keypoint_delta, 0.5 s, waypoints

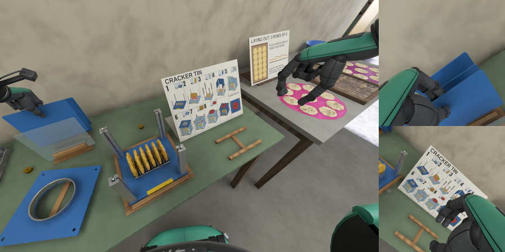R 249 185 271, -1 100 0, -58 -1 81, 31, tips 15 24 124, 23 70 125, 7 70 125, -10 40 66, -22 39 59. L -547 348 375, -1 100 2, 54 2 -84, 0, tips 15 -40 124, 24 -52 125, 5 -53 125, -10 -42 57, -21 -39 54. Base. Head -7 42. Camera 546, 1 74 67, 100 -1 0

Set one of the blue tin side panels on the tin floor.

R500500500t500500500r500500500l500500499 L526349499499500501499500501t502480492i497510495m500509495r500501500l501500500 B500500500 E500499
